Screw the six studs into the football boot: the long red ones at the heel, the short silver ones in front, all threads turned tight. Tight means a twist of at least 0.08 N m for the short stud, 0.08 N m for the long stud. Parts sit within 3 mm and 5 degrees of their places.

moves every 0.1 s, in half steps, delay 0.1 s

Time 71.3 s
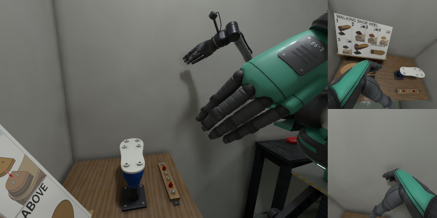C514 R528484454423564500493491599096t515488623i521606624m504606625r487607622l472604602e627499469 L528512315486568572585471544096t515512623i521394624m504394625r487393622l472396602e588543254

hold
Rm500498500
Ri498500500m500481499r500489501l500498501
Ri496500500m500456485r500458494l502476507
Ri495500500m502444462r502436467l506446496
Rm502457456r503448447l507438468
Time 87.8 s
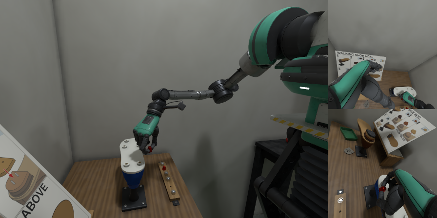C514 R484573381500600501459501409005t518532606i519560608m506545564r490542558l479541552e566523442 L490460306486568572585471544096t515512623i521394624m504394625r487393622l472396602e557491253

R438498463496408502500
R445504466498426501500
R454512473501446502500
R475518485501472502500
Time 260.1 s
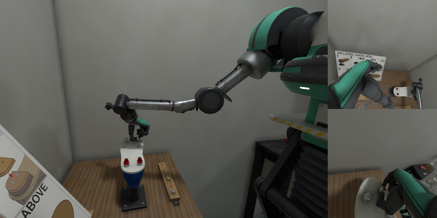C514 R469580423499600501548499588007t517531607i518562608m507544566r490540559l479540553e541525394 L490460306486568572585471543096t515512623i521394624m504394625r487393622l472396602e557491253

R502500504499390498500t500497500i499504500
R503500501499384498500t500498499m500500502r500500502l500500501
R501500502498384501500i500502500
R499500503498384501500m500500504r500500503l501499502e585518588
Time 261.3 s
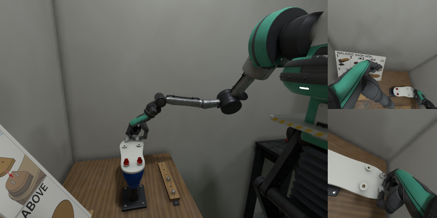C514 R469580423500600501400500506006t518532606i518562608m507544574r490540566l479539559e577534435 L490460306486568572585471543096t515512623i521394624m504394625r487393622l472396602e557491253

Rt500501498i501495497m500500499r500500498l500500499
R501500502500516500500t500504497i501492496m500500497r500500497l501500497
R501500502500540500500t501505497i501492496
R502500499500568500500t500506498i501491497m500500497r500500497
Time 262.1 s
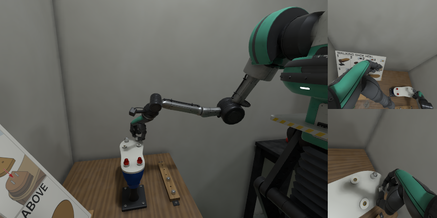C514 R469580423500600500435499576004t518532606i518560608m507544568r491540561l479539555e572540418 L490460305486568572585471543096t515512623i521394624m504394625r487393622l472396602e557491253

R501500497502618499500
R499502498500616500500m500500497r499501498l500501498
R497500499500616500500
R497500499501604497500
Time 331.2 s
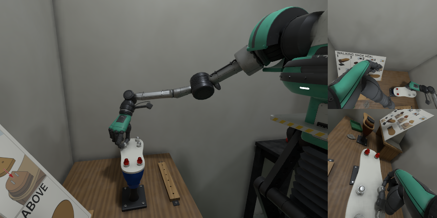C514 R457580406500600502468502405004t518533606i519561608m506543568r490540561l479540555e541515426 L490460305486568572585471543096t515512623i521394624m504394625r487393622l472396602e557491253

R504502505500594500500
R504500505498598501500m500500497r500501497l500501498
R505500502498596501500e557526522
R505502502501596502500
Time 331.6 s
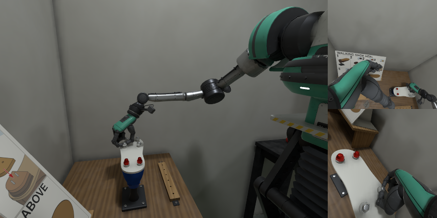C514 R457580407501600502416501446004t519533606i519561608m506543565r490540558l478541553e556522436 L490460306486568572585471543096t515512623i521394624m504394625r487393622l472396602e557491253

R504500500501598502500m500501498r500501499l500501498
R504500500500602500500
R504500500500606500500
R504500498503608501500m500501500r500502499
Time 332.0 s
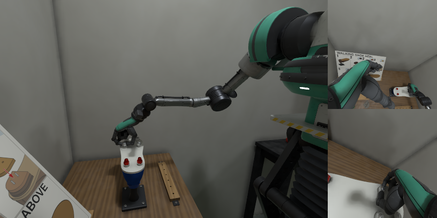C514 R458580406500600501401500516004t519533606i519561608m506544563r490541557l478542551e563530432 L490460306486568572585471543096t515512623i521394624m504394625r487393622l472396602e557491253

R504500498503610501500
R504500498502610499500
R503500496502610499500
R501500497502610499500
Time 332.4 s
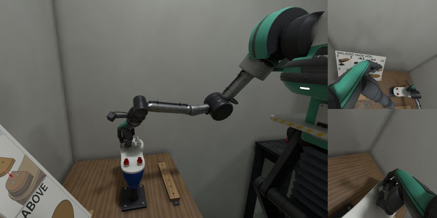C514 R458580406500600500443500582005t519533606i519560608m506545563r490543556l478542550e557535413 L490460306486568572585471543096t515512623i521394624m504394625r487393622l472396602e557491253

R499500498502608499500
R501500497502596499500
R499500498502576499500
R499500498500548500500t500503499i500496499
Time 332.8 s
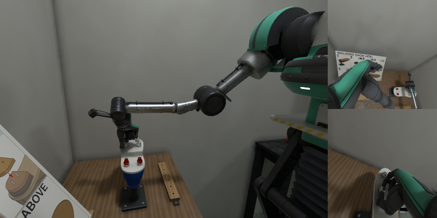C514 R459580406499600501514499599005t518532606i519560608m506545563r490543556l478542550e541525395 L490460305486568572585471543096t515512623i521394624m504394625r487393622l472396602e557491253

R499500498500520500500t501500500i500499500
R500500500500484500500t500499500i500501500
R501500502500448500500t500497500i500502499
R500500504500418500500t500497500i500502499
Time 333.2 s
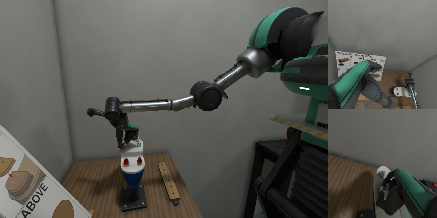C514 R458580406499600501517499599006t518532606i518562608m506545563r490543556l478542550e537520392 L490460306486568572585471543096t515512623i521394624m504394625r487393622l472396602e557491253

R500500504500398500500t500496501i500503500e581566579
R502500504498386501500t500497500i500503500
R503500501497382499500t500497500
R500500500498382501500t500499500i500502500m500499502r500499502l500499501
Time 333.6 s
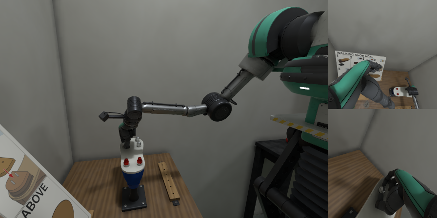C514 R458580406500600501444499583012t518527606i518565608m506545563r490543556l478542550e553534407 L490460306486568572585471543096t515512623i521394624m504394625r487393622l472396602e557491253

R498500501498382501500t499500500i499501500m500499506r500498504l500499503e546488602
R498498501498382501500i499501500r500497505l501498506
R496498502498382501500m500500506r500499506l500499504
R496498500496388502500m500500506r500499504
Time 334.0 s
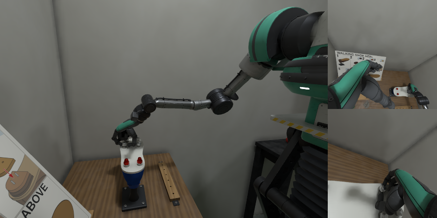C514 R458580406501600502401501510013t518527606i517566608m506544568r490540560l478540555e563532427 L490460306486568572585471543096t515512623i521394624m504394625r487393622l472396602e557491253

R496496502496396502500r500500504l500500502
R496496502496402500500
R496496502496404500500r500500502
R497496499496404500500t500502500i500498500m500500501r500500502l501499503
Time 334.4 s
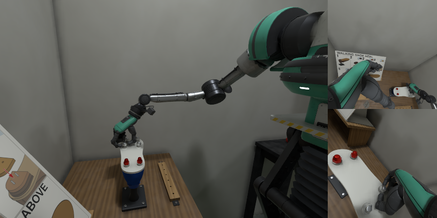C514 R458580407501600503421502438013t517527606i517567608m506544573r490540565l478540557e558523437 L490460306486568572585471543096t515512623i521394624m504394625r487393622l472396602e557491253

R496498497498408501500t500505500i500495500
R496498497498418501500
R499496498497446499500i500501500
R502496499499478498500t500502500i500502500
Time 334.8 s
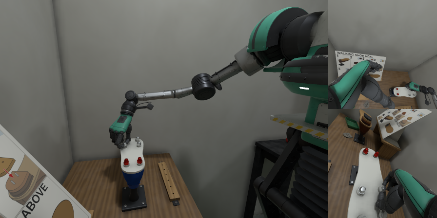C514 R457580407500600502473502404007t518531606i518563608m506544574r490540567l479539560e543516427 L490460306486568572585471544096t515512623i521394624m504394625r487393622l472396602e557491253

hold
Rt500502500
Rt500503500
hold
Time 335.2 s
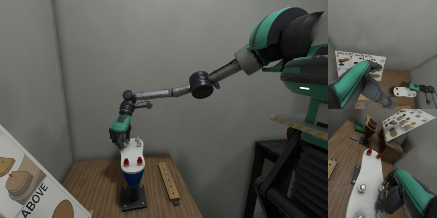C514 R458580407500600502477502403007t517533607i518566608m506544574r490540567l479539560e540514425 L490460306486568572585471543096t515512623i521394624m504394625r487393622l472396602e557491253

hold
Rt500498499i500498499r500500499
Rt501501498i501495498m500500498r500500497l500501498
Rt501504497i501492497m500500497l501500497
R500500500501504502500t500506497i501493497m500500497r500500497l501500497
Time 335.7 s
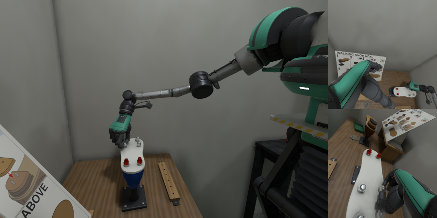C514 R457580407500600502477502403005t518533606i518564607m506544574r490540566l479539559e540514425 L490460306486568572585471543096t515512623i521394624m504394625r487393622l472396602e557491253

R501500502501530502500t500506497i501494497m500500497r500500497l501500497
R502498504500560500500i501494498m500500497r500500497
R504498503498580501500m500500497r500500497l500500498
R504500503499590503500m500500497r500500497l500500498
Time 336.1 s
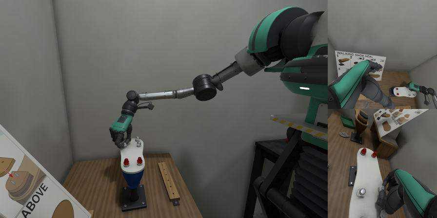C514 R457580407500600502456502410004t518534605i518563607m506544570r491540562l479539556e547518430 L490460305486568572585471543096t515512623i521394624m504394625r487393622l472396602e557491253

R503500501500594500500m500500497l500500498
R504500500500594500500i501493497m500500497r500501497l500501498e549522515
R504500498500594500500
R504500498500600500500m500500497r499501498l500501498
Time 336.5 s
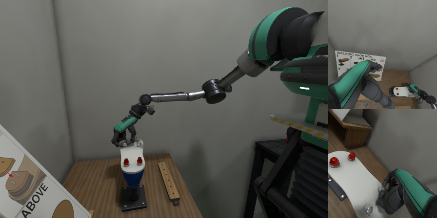C514 R458580406500600501410501457003t518535605i518563608m506544566r491540559l479539553e560523438 L490460306486568572585471543096t515512623i521394624m504394625r487393622l472396602e557491253

R504500498501608502500
R502500499503612501500t501507498m500501498r499501499l500501499
R501500497502616499500
R501500497502618499500
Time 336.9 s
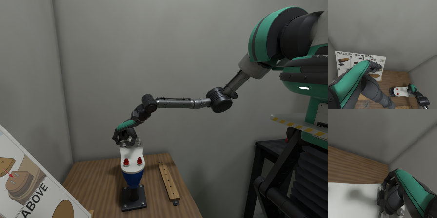C514 R458580406499600500406499533004t518534606i518563607m506544563r490541557l479541551e562532427 L490460306486568572585471543096t515512623i521394624m504394625r487393622l472396602e557491253

R499500498502618499500t500507497r500502499l500501500
R499500498502618499500
R499500498501616497500
R499500498503604496500
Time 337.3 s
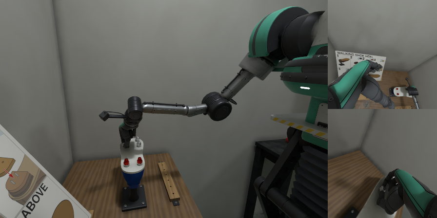C514 R458580405498600500465500594004t517534606i518562607m506545563r490543556l478542551e551533405 L490460305486568572585471543096t515512623i521394624m504394625r487393622l472396602e557491253

R499500498503588496500t501506497
R499498498501556497500t501503499i501498499
R499498498501518497500t501500500i500501500
R500498500500478500500t500498500
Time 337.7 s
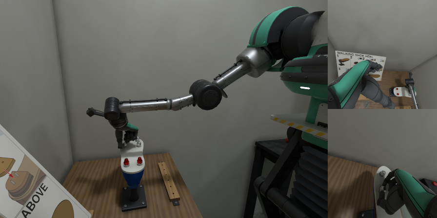C514 R458580405499600501527499596004t517534606i518562607m506545563r490543556l478542551e536518391 L490460305486568572585471543096t515512623i521394624m504394625r487393622l472396602e557491253

R503500501500442500500t500497501i499502500
R504500503499412498500t500497502i500502500e574576565
R504500503499394498500t500497500i500503500
R504500503500386500500
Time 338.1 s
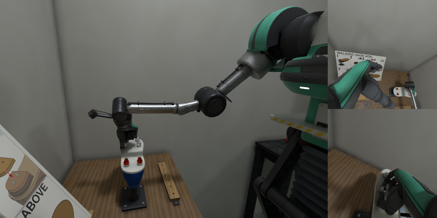C514 R458580406499600501490499599008t517531607i518564608m506545563r490543556l478542551e545528398 L490460306486568572585471543096t515512623i521394624m504394625r487393622l472396602e557491253

R502500504500382500500t500498499
R501500502500382500500m500499503r500499502l500499501e560502604
R499500503498382501500m500499507r500496504l501498505
R498500501497384499500t500499500m500498507r500499505l500499503
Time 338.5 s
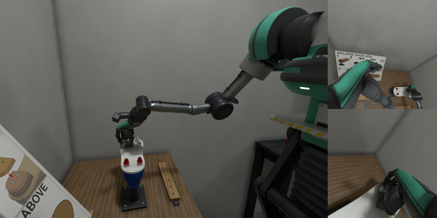C514 R458580406500600502418499557012t517529606i518566608m506545563r490543556l478542551e560535419 L490460306486568572585471543096t515512623i521394624m504394625r487393622l472396602e557491253

R496498502497388499500m500499507r500499503l501499506
R497498504496394502500t500499500m500500505r500501505l501499504
R495498504496402502500
R495498504496408502500m500501502l500500502e460458519
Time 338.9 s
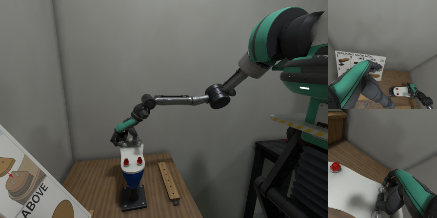C514 R458580406500600502403501477012t517528606i518566608m506543572r490541562l479540557e562526436 L490460306486568572585471543096t515512623i521394624m504394625r487393622l472396602e557491253

R495498503497408499500r500500502l500500501
R495496503497408499500t500501500i499499500r500499502
R497496499497410499500t500505500i500495500
R497498499498418501500
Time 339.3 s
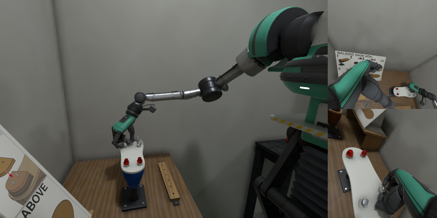C514 R458580407500600503440502420012t517528606i518566608m506544574r490541565l479539559e551519435 L490460306486568572585471543096t515512623i521394624m504394625r487393622l472396602e557491253

R497498499498444501500i500495500
R499498498500476500500i500500499
Rt500501500i500501500
Rt500498499i500498499
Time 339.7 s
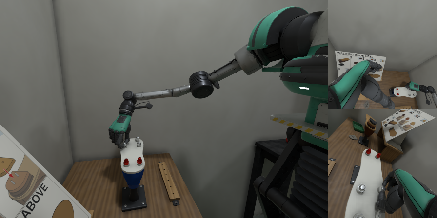C514 R457580406499600502477502403006t517532607i518562608m506544574r490540566l479539559e540514426 L490461305486568572585471543096t515512623i521394624m504394625r487393622l472396602e557491253

R501498502t501501498i501494498m500500498r500500498l500500499
R499498503500524500500t501505497i501491497m500500497r500500497l501500497
R499498503499556498500m500500497
R502498504500578500500t500506498i501492497m500500497r500500497
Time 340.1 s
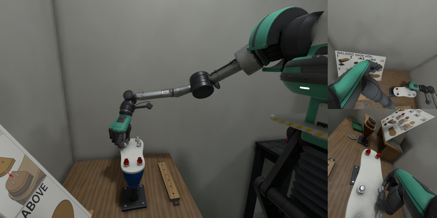C514 R457580406499600502471502404005t518532605i518561607m506544572r490540564l479539558e542515427 L490460306486568572585471543096t515512623i521394624m504394625r487393622l472396602e557491253

R504500505500590500500t500507498m500500497r500500497l501500498
R504500505498592501500t500507497i501492496m500500497l500500498e564524538
R504500503500592500500i502491496m500500497r500500497l500500498
R503500501500592500500m500500497l500500498
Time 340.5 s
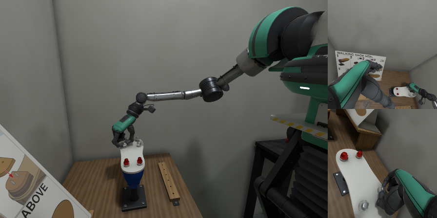C514 R457580406500600501421501439004t518533606i518561608m506544568r490540561l479539555e556521437 L490460306486568572585471543096t515512623i521394624m504394625r487393622l472396602e557491253

R504500500501596502500m500500497r500501497l500501498e529538477
R504500500501604502500
R504502500502610499500m500501497r500501498l500501498
R504502500502616499500
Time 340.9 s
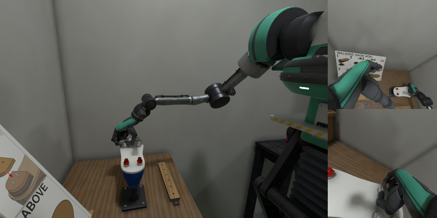C514 R458580406500600500400500506004t518533606i519561608m506544565r490541558l479540553e563528433 L490460306486568572585471543096t515512623i521394624m504394625r487393622l472396602e557491253

R504500498502618499500
R504500498502618499500r499501499l500501499
R501500497502618499500
R501502497501618497500e417458402
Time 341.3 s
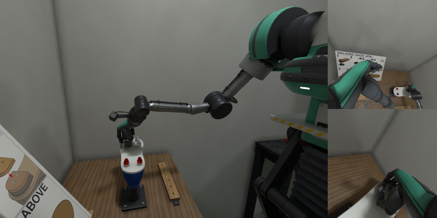C514 R458580406499600500440500580005t518533606i519560608m506545563r490541557l478541551e556534413 L490460306486568572585471543096t515512623i521394624m504394625r487393622l472396602e557491253

R501500497501610497500r500502499
R499500498503594496500
R499500498501564497500t500503499i500496498r500501500
R501500497502530499500t501500500i500499500r500499500
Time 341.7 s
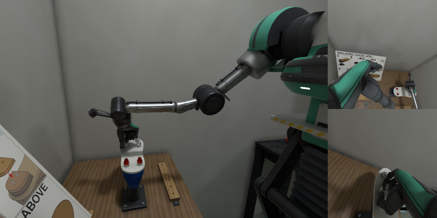C514 R458580406499600500515500599005t517533606i519560608m506545563r490543556l478542551e539522395 L490460305486568572585471543096t515512623i521394624m504394625r487393622l472396602e557491253

R500500500500490500500t500499500i500501500
R501500502499452498500t500498500i500502500r500499500
R502500504499422498500t500497501i500502499
R502500504500398500500t500496501i500503499
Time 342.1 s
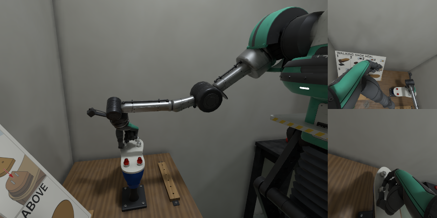C514 R458580406499600501512499599007t517531606i518562609m506545563r490542556l478542551e540523395 L490460306486568572585471543096t515512623i521394624m504394625r487393622l472396602e557491253

R502500504498386501500t500495500i500504499m500499504r500500503l500499503e581550597
R501500502498382501500t500495500i499503500m500499506r500499503
R499500503500382500500t500499499i499502500m500500507r500499507l501498506
R498500501500382500500m500500506e547486601
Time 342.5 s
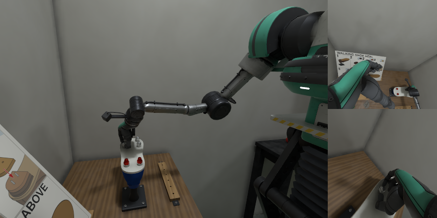C514 R458580406500600501437499578014t517526607i518566608m506544566r490542558l478541553e556534414 L490460306486568572585471543096t515512623i521394624m504394625r487393622l472396602e557491253

R498498501498384501500m500500505l500500503
R498498501496386500500t500501500m500499504r500500502l500500502
R498498501496392500500r500500502l500500502
R496496502496402502500r500500502
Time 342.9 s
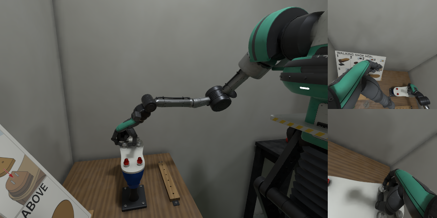C514 R458580406501600502400501502013t517527606i517567608m506544573r490541564l478540557e562528433 L490460306486568572585471543096t515512623i521394624m504394625r487393622l472396602e557491253

R495496503496408502500e469458523
R496498502496410502500
R497498504498408501500
R496498502498408501500t500504500i500496500
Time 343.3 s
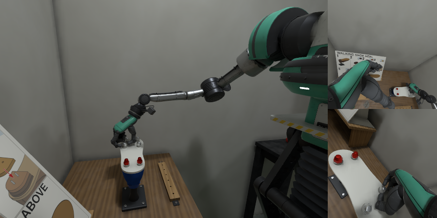C514 R458580406500600502422502437013t517527606i517567608m506543574r490541565l478540559e556520438 L490460306486568572585471543096t515512623i521394624m504394625r487393622l472396602e557491253

R495496498497414499500t500505500i500495500
R498496496497432499500i501495500
R501496497498464501500t500503500i500500499
R502498499500488500500i500502500
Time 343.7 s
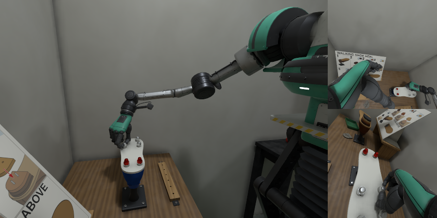C514 R457580407500600501472501404007t517531606i518563608m506543574r490541566l478540559e541514427 L490460306486568572585471544096t515512623i521394624m504394625r487393622l472396602e557491253

hold
Rt500498500i500499500
Rt501501498i501496498m500500499r500500499
Rt501505497i501492497m500500497r500500497l501500497
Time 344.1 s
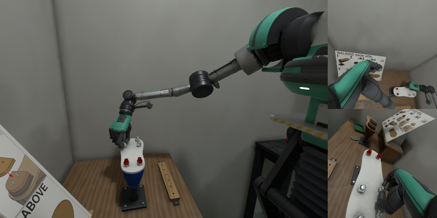C514 R457580407500600501478501403006t517532607i518564608m506543574r490541566l478540559e540513426 L490460306486568572585471543096t515512623i521394624m504394625r487393622l472396602e557491253

Rt501507497i501492497
R501500502500514500500m500500497r500500497
R500500504502544499500m500500497r500500497l501500498
R502502504502570499500t500506497i501493497m500500497l500500498
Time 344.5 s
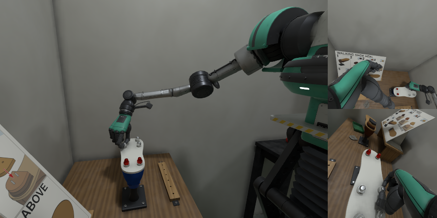C514 R457580406500600501474501404004t518533605i518561607m506543571r490541563l479540556e541514427 L490460306486568572585471543096t515512623i521394624m504394625r487393622l472396602e557491253

R504502503501586502500m500500497r500500497l500500498
R504502503499592503500m500500497l500500498
R504502503498592501500m500500497r500501497l500501498e556518529
R504502503500590500500
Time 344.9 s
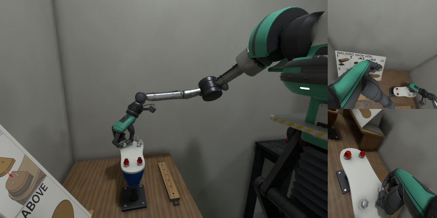C514 R457580406500600502425501434004t518533605i518561607m507543567r490540559l479540554e555519438 L490460306486568572585471543096t515512623i521394624m504394625r487393622l472396602e557491253

R503502501500592500500t500506498m500501498r500501498l500501498
R503502501500602500500
R504502500500610500500m500501498r499501499l500501499
R503502501502614499500
